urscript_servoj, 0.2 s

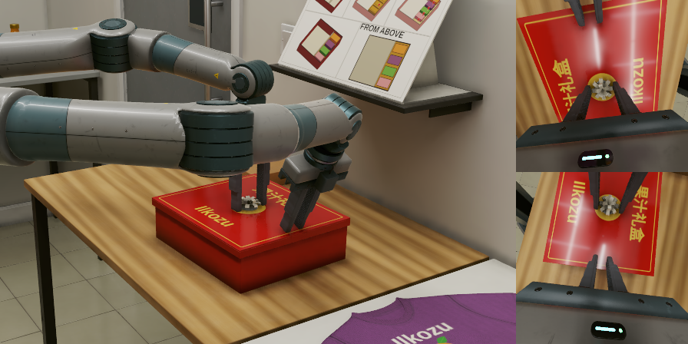R joints 98 57 -105 85 -61 73 -72, 637 -359 109, -3 42 -91, 100 6 0, 21. L joints 96 -17 -101 53 -78 84 -19, 628 -216 105, 0 0 -100, -100 -5 0, 53. Torso joints 706. Base. Camera -214 -1501 714, 53 78 -33, 83 -55 2
servoj([1.7173, 1.0032, -1.8405, 1.4805, -1.0661, 1.2774, -1.2584]) # right
rq_move(213) # right
servoj([1.6761, -0.2914, -1.7601, 0.9184, -1.3568, 1.4583, -0.3288]) # left
rq_move(149) # left
set_torso([0.706])
set_base([0.000, 0.000, 0.0000])

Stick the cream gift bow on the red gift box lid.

servoj([1.7153, 1.0027, -1.8412, 1.4796, -1.0676, 1.2741, -1.2589]) # right
servoj([1.6754, -0.2946, -1.7600, 0.9115, -1.3558, 1.4607, -0.3323]) # left
rq_move(135) # left
set_base([0.000, 0.000, -0.0005])
